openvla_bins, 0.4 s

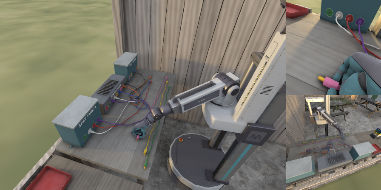R -33 307 1071, -8 97 24, -95 -15 26, 1, tips 17 33 104, 18 62 104, 6 36 86, -9 31 78, -18 32 70. Base. Camera 902, 2 -78 -62

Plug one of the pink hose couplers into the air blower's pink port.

128 128 128 128 128 128 0 130 146 117 132 113 116 128 126 125 128 127 125 129 127 125 128 128 128
